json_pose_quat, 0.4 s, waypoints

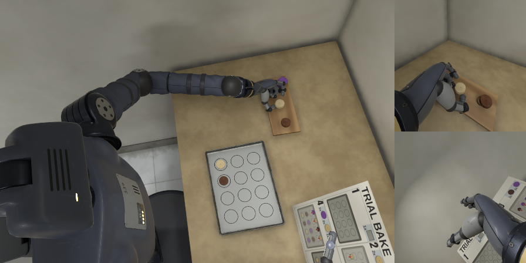R 556 -246 370, 81 56 17, 55 -83 11, 96, tips 15 -12 123, 21 106 124, 4 106 125, -13 107 122, -28 104 102. L 636 281 45, 40 -54 -74, -80 -61 0, 30, tips 16 -16 107, 16 -78 108, 6 -43 74, -9 -40 66, -21 -39 59. Camera 320 -185 1091, -1 40 -92, 95 -27 -12
{"right": {"position": [0.556, -0.246, 0.370], "rotation": [0.187, -0.602, -0.226, -0.743], "gripper": 0.096, "thumb": [0.015, -0.012, 0.123], "index": [0.021, 0.106, 0.124], "middle": [0.004, 0.106, 0.125], "ring": [-0.013, 0.107, 0.122], "little": [-0.028, 0.104, 0.102]}, "left": {"position": [0.636, 0.281, 0.045], "rotation": [0.161, 0.836, -0.414, 0.321], "gripper": 0.030, "thumb": [0.016, -0.016, 0.107], "index": [0.016, -0.078, 0.108], "middle": [0.006, -0.043, 0.074], "ring": [-0.009, -0.040, 0.066], "little": [-0.021, -0.039, 0.059]}}

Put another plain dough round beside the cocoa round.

{"right": {"rotation": [0.188, -0.602, -0.226, -0.743]}, "left": {"position": [0.645, 0.279, 0.029], "rotation": [0.160, 0.836, -0.414, 0.322], "gripper": 0.021, "thumb": [0.017, -0.021, 0.107], "index": [0.017, -0.070, 0.108], "ring": [-0.010, -0.040, 0.066], "little": [-0.021, -0.040, 0.059]}}
